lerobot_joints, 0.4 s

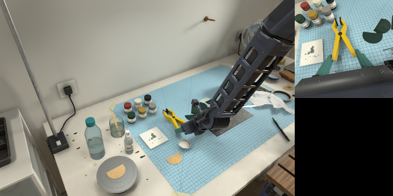R joints -53 41 -6 124 -114 28 -20, 662 338 41, 64 0 -76, 0 -100 0, 71. Camera 188 843 725, 67 -43 -61, -54 -84 0
{"j1.pos": -52.9, "j2.pos": 40.7, "j3.pos": -5.8, "j4.pos": 123.7, "j5.pos": -114.5, "j6.pos": 28.3, "j7.pos": -19.9, "grip.pos": 64}

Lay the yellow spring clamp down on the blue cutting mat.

{"j1.pos": -50.6, "j2.pos": 43.3, "j3.pos": -4.6, "j4.pos": 123.9, "j5.pos": -120.8, "j6.pos": 31.2, "j7.pos": -14.3, "grip.pos": 60}
